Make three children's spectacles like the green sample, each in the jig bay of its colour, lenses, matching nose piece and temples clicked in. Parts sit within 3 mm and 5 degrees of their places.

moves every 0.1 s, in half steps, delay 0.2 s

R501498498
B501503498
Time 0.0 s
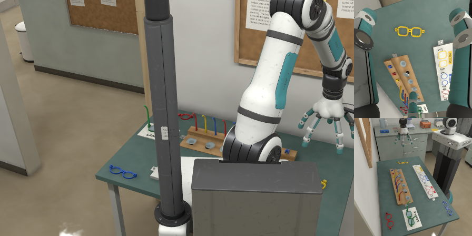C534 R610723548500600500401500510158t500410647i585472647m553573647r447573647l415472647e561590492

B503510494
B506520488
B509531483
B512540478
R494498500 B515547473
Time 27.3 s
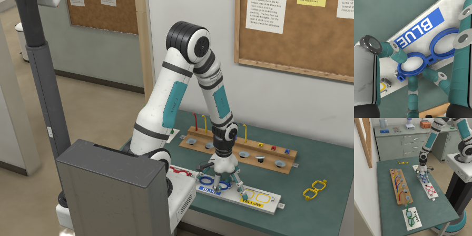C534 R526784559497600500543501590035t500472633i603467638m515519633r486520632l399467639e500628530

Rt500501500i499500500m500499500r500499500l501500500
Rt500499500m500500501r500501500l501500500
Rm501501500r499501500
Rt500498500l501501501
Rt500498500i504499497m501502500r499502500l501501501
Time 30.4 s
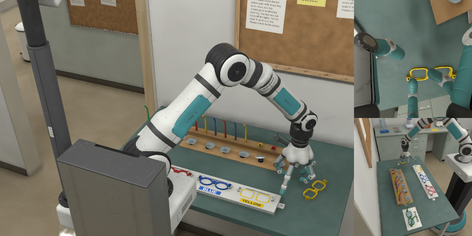C534 R597776557497600501592503462051t500467634i613463629m520527634r480527634l387463629e531649525

R561522498499540496500
R532520498499520498500
R510510501501508498500
hold
hold
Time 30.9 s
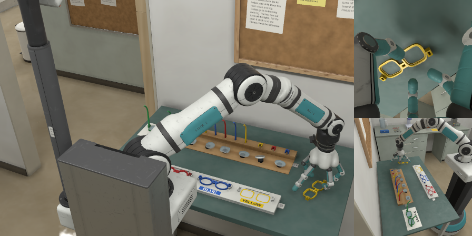C534 R616782557499600500571501429051t500467634i613463629m520527634r480527634l387463629e539661525

hold
hold
hold
R496496499
R496496501
hold
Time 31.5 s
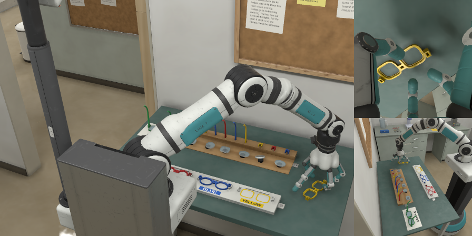C534 R616782557499600500571501429051t500467634i613463629m520527634r480527634l387463629e539661525

hold
hold
R498514499
R496530501500502500500
R496532501
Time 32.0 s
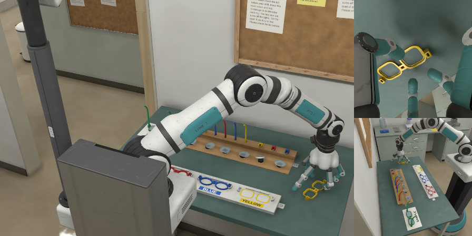C534 R615783557500600500571501429051t500467634i613463629m520527634r480527634l387463629e539661525

R498522499
R499510498
hold
R496500499
Rt500502499m499499499r501498499
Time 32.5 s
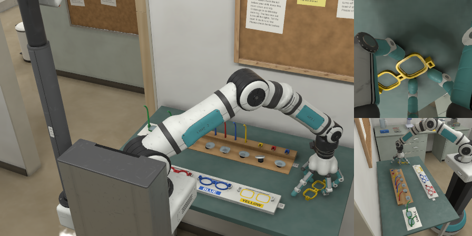C534 R615789558500600500570501429051t500467634i613463629m519527634r480527634l387463629e540665526

Rt500505499m497496499r503496499
hold
Rt500503499
Rt500497500
Rt500498500i499500501m499498499r502498499l501500501
Rt500502499i496501504m498497498r503497498l505502505
Ri493502506m498497498l506502505
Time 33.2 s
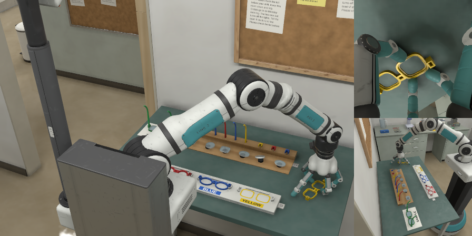C534 R615789558499600500570501429044t500469633i613463629m517524633r483524633l387463629e540665526

R498494499t500503497i493503506m498497498r502497498l506502505
R498484499t500504497i494502505m497495498r503495498l506502505
R498472499i494502505l506502505
R498468499i494502505m497496499l506502505
R498470499i494502504l506502504
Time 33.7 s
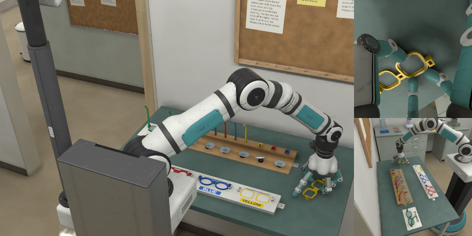C534 R615787558499600500570501429040t500470632i605466636m516522632r484522632l395466636e540663526

R499482498i497501502l503501502
hold
Ri497501501l503501502
hold
R494496500501498498500i496501502m498496497
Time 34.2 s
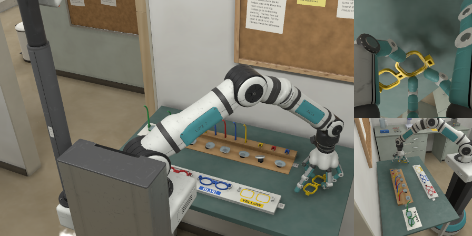C534 R615783557499600500570501429040t500470632i599468640m516522633r484522633l401468640e539661525

R478492498499486498500t500504498i495502503
R458488495498468499500i494502503
R428484489500442500500
R402482486500422500500
R390482485500414500500
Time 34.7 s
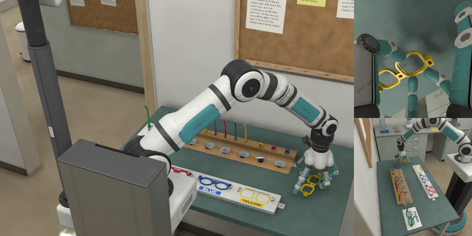C534 R606781556500600500586500449040t500469633i591471645m516521633r484521633l404469642e534653525

R388488484498412501500
R388492484498410501500
R388496486499410502500
R388498484499412502500
R388500484498412501500
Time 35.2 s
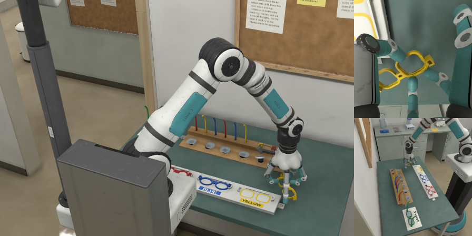C534 R579778553501600499597499523040t500469633i590471645m516521632r484521633l404469642e521639523

R395500484498414501500
R404502487499424504500
R434510491499448504500
R465516493499472502500
R486512496500488500500
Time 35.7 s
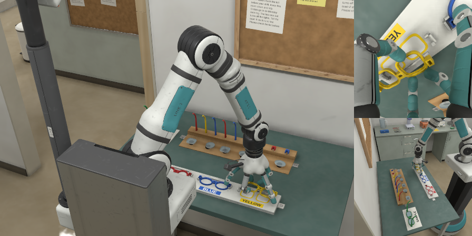C534 R550779549501600499550501586040t500469633i590471645m516521632r484521633l404469642e507628522

hold
R499498498499500502500
hold
hold
hold
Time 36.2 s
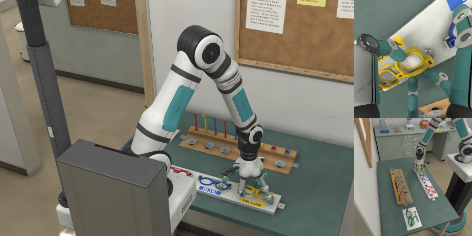C534 R548781549500600498545501589040t500469633i590471645m516521632r484521633l404469642e507629523

hold
R501500498
hold
R501500498
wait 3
R501502498499500498500t500504499m499496498r501496498l499500499
R501506498t500503499i502499499r501497498l498499499
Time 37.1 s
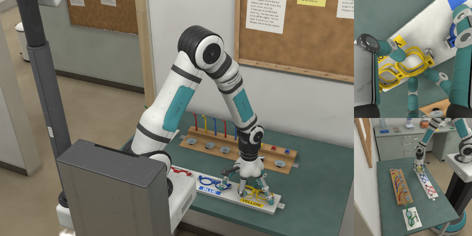C534 R548781548500600498545501589040t500469633i590471645m516521632r484521633l404469642e508629523

R498508499i504499498
R500508500i505498497m499497499r501498499l498499498
R501508498i506498497m499498499l495498496
R499510498i505499497l494498496
R499510498i505499498
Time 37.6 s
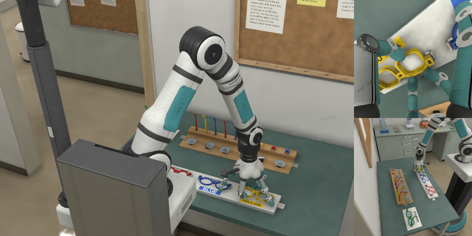C534 R548783549501600498545502589040t500469633i593469643m516521632r484521632l402468641e509630524

R499508498499500498500t500503499i503500498l494498495
Ri503500499
Ri501500499l499500499
Rm500498499l502501502
Rl503501502
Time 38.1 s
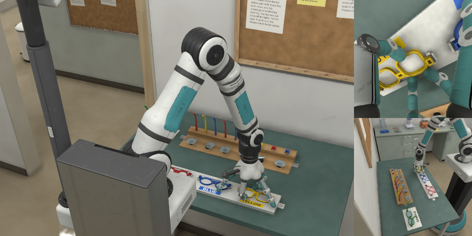C534 R548785549500600498545502589040t500469634i601467639m516521632r484521632l396466636e510631525

Rt500502499r500499500l502501501
Rt500501500m500499500l499500499
Rt500500501m500501500r500501500l497499498
Rt500499500
Rt500499501m501501500r499501500
Rt500498501m501502500r499502500
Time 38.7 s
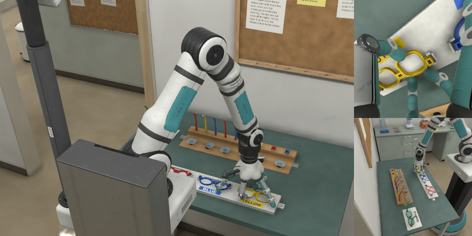C534 R548785549501600498545502589040t500469634i601467638m516521632r484521632l396466636e510631525

Rt500498503m502502501r498502501
Rt500499501i499500501m502503501r498502501
Rt500501499
Rt500502497m502502501r498502500
Rt500502498r498502501
hold
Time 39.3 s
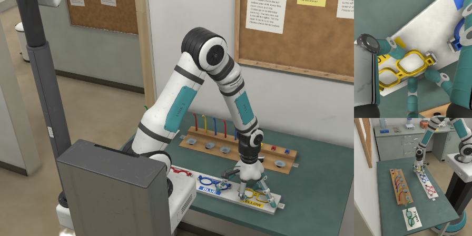C534 R548785549500600498545502589044t500468634i601466638m517523632r482523632l395466636e510631525

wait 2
R500486500m501501501
R505470505r500501501
R521458522i502500499m501501500r500501500l498499498
R535456538t500499500i508498495m501502501r499502501l495498496
R532466534i510498493l494498495
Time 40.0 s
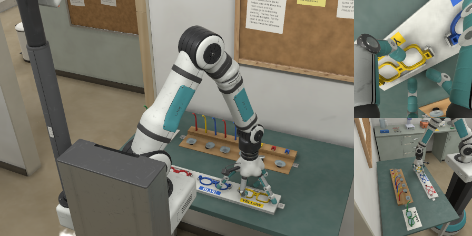C534 R549781550501600497545502589045t500469634i600467639m518524633r482524633l395466636e508629524

R521478522i508498493l495498495
R510490509i505498495r500501500l497499497
R502496501i503499497l497499497
Rl497499498
Rl496499496
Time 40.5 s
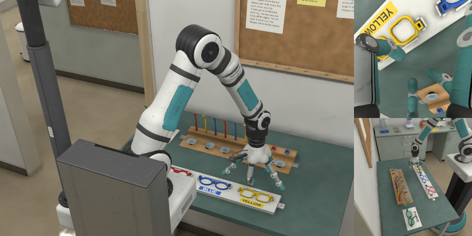C534 R556774557501600497545502589048t500468634i608465633m519526633r481526634l391464632e506629524

Rt500499500m500501500
Rt500493505m504506505r496506505
Rt500480512i503499497m514520514r486520514
Rt500456514i504499496m524533514r476533514
Rt500455508m528539507r472539507l500500501
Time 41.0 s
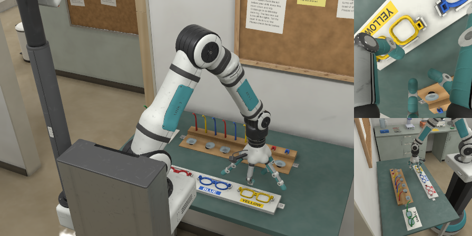C534 R556774557502600497545502589065t500460640i610464632m524533640r476533640l387463629e506629524

Rt500465501m519526501r481526501
Rt500482498m511516498r489516498
Rt500493498
Rt500498499m502503499r498503499
Rt500504499i502499498m500499499r500499499
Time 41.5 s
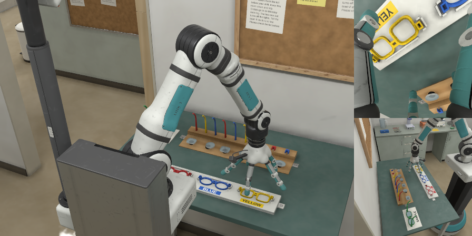C534 R556774557502600497545502589158t500411647i611464631m552572647r448572647l388464630e506629524

R503500503t500508500m497496500r503496500
R509500506t500511500m495493500r504493500
R510498509t500511500m494492500r506492500
R510498509t500508500m494492500r506492500
R509498506t500506500m494492500r506492500
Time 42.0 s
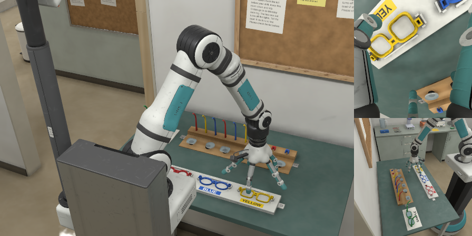C534 R557774558501600497545502589148t500420647i611464631m549567647r451567647l388464630e507629525

R509498506502500501500t500504500m494491500r506491500
R510500509t500504500m494491500r506491500
R510500509t500505500m494491500r506492500
R512498509t500507500m494491500r506492500
R513498512t500508500m493491500r507491500
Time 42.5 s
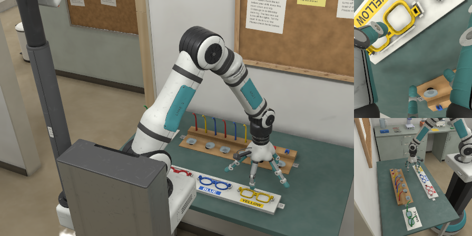C534 R560774561501600498545502589120t500430647i611464631m539554647r461554647l388464630e509631526

R517500515t500508500m493491500r507491500
R520500518502502501500t500508500m493491500r507491500
R520500518t500508500m493491500r506491500
R521498516t500508500m493490500r507491500
R518498517t500508500m493490500r507490500
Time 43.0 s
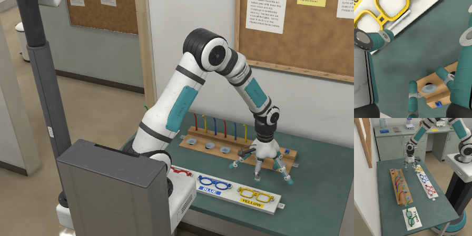C534 R565775565501600498546501589090t500442647i611464631m530541647r470541647l388464630e511633528

R518500517t500509500m493490500r507490500
R520500518t500510500m493490500r507490500
R520498518t500511499m493490499r507490499
R518498517t500512499m496495499
R518500517502502501500t500512500m496495500r504495500
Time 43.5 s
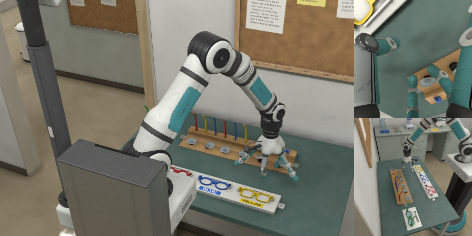C534 R570775570500600498546501589058t500456647i611464631m519526647r480527647l388464630e514637531

R518500517t500511500r503496500
R519500515t500511500m498497500
R516500517t500502499i501500499m498497499r503496499l500500499
R518500517502500499500t500501500i502499498m499499500r501499500l499500499
R518500517t500502500
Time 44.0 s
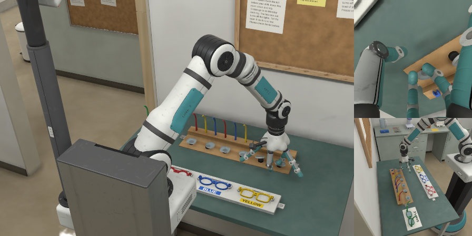C534 R576775576500600499547501588035t500473646i611464631m515520647r486520647l388464630e517640533

R517500515t500502499i502499498m499499499r501499499
R515500514t500503499i499501501m498497499r501498499l500500499
R513500514t500502500i501500499m501500500r499501500l497499497
R508502510t500501500i500500499m499499500r500499500l498499498
R504502509t500501500i499500501r501499500l499499499
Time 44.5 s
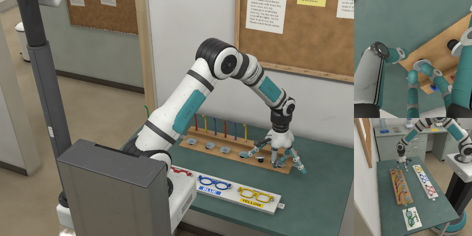C534 R581776580501600500547500588030t500475645i611464631m513518646r487518646l391465633e520644535

R504502507t500500501i503499497m501501501r499501501l496499496
R504502507
R504502507
R502502507m500501500l497499498
R502502507
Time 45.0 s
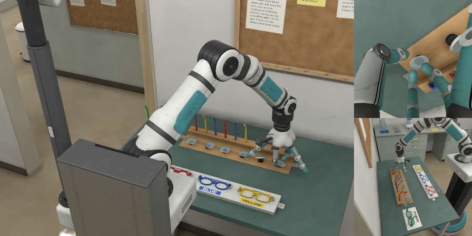C534 R582777584501600500547500588031t500476647i611464631m514519647r486519647l390465632e521647537

R504500507l497499497
Rl498499498
R500500500
hold
hold
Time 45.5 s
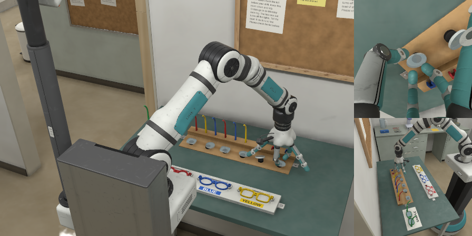C534 R583777585501600500547500588031t500476647i611464631m514519647r486519647l387463629e522648538

R503506505500512500500
R507514512501520502500
R507518512501516502500
R505516505500510500500
R500508500
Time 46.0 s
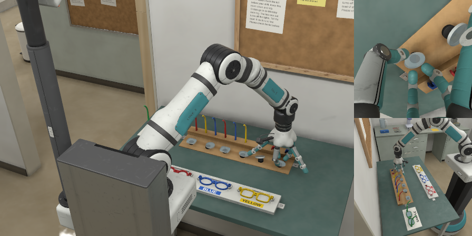C534 R584780587500600500555500584031t500476647i611464631m514519647r486519647l387463629e523650539

hold
hold
hold
Rt500504500i502499498m498496500r503497500
Rt500505500m497495500r503496500
Rt500505500r504495500
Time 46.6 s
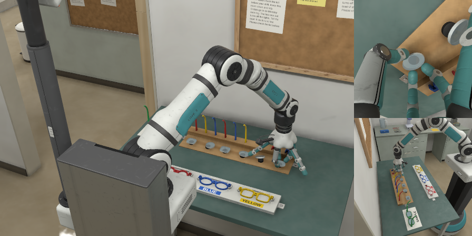C534 R585782588500600500557500582031t500476647i611464631m513519647r486519647l387463629e524652540

Ri501500499m500500499r501499499
Rt500504497m497496497r503496497l502500501
Rt500506496i497501502m496495496r504495496l504501504
R497494495i497501503l506502505
R494484490i497501503m497496498r503496498l506502505
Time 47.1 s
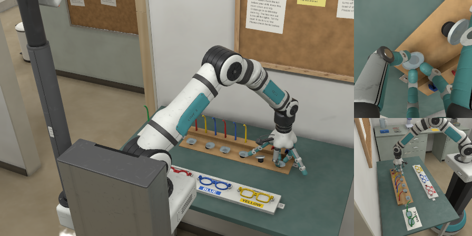C534 R585782588500600500557500582022t500482646i612464630m512516646r488516646l388463630e524652540

R493476488t500504498i498501502m497496498r503496498l506502505
R492478483t500505498i497501502m496495498r504495498l506502505
R493486486t500506497i496501503r504495497l506502504
Rt500507497i496501503m495494497r504494497l506502504
R499496498t500508496i494502504m495494496r505494496l506502504
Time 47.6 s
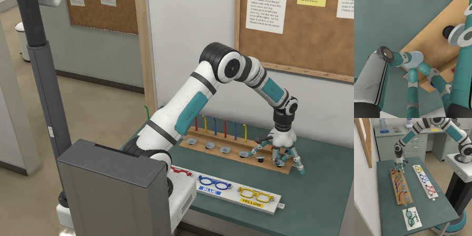C534 R583777585500600500557500582019t500483645i605466636m511514646r490514646l398466638e522648538

Ri494502504l506502504
Ri495502504l506502504
R487496494i494502503
R465490484500498500500i496501502
R437486471500496500500i499500500
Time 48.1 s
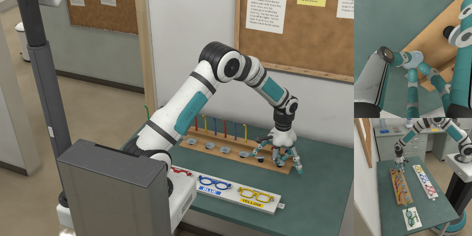C534 R583777584500600500557500582019t500483645i599468641m510514646r489514646l406469643e522648538

R410484459500496500500i497501501
R393488452502494501500
R389492451501494502500i496502502
R389496450499494502500i496501502
R389500450499494502500
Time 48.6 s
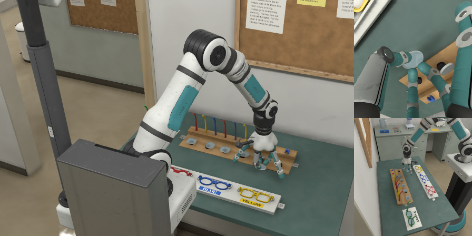C534 R561774575500600501554499584019t500483645i592470644m510514646r490514646l407469644e511636532

R391500450499494502500
R393502452499494502500
R413508460
R445516475499498502500
R473514486
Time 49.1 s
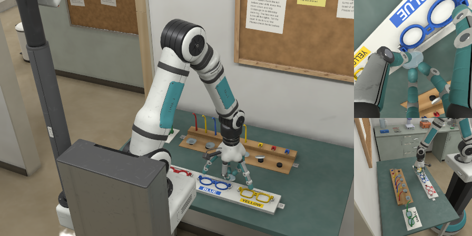C534 R531775561499600501549500587019t500483645i589471645m510514646r490514646l407469644e497624525

hold
hold
R501500498
hold
R501502498
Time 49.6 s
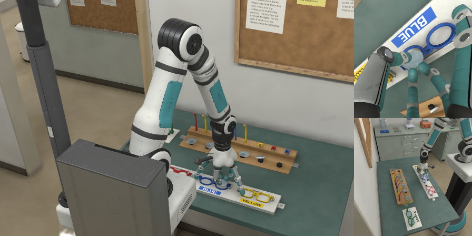C534 R526777559499600501549500587019t500483645i589471645m510514646r490514646l407469644e495624525

R501506498
R501510498
R501508498
R501508498
R501512498
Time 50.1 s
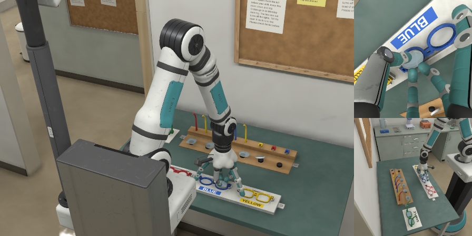C534 R526779559498600500549500587019t500483645i589471645m510514646r490514646l407469644e496625526

R501512498
R501512498
R499516498
hold
R499508498
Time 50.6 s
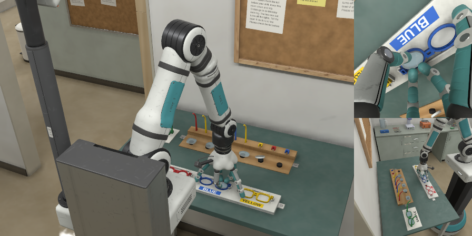C534 R526781559499600501549500587019t500483645i589471645m510514646r490514645l407469644e497626528

R499502498
R499496498
R499490498
R501490498
R501494498
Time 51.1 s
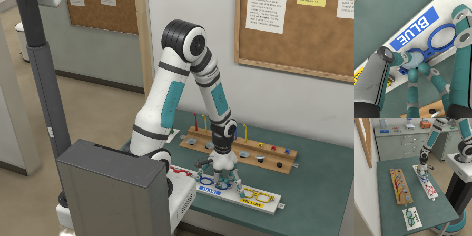C534 R526780559498600500549500587019t500483645i589471645m510514646r490514646l407469644e497626528

hold
hold
R501502498
R501506498
Rt500504498i506498497m498497498r502497498l495499497
R499502498t500497500i515495491m502503500r498502500l486496491
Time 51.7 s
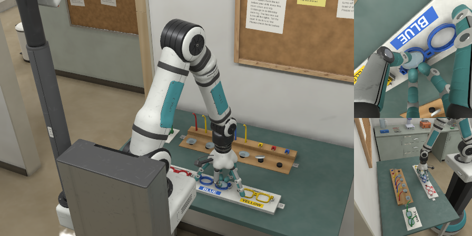C534 R526780559498600500549500587019t500483645i589471645m510514646r490514646l407469644e496625527

R499500498t500492501i518494489m505507501r495506501l485495490
Rt500491501i516495489m505508501r494507501
Ri511497491m504505501r496506501l494498495
Rl494498494
Rr500501500
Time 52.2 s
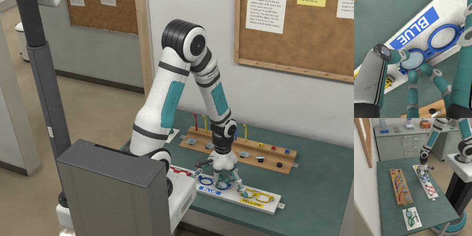C534 R526781559499600500549500587033t500475646i608465633m514520646r485520646l393465634e497626528

Ri504499496
Ri504499496l496499496
Rl496499496
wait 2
R507482512502500499500t500499500m501502500r499501500
R519468530505500497500
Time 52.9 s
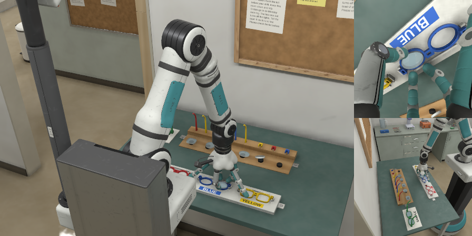C534 R526781559499600500549500587036t500474646i610464631m516521646r485521646l391464632e497626528

R537472562507500496500
R553482589510500494500
R561490603510502492500
R561496603510502492500
R560500599512500495500
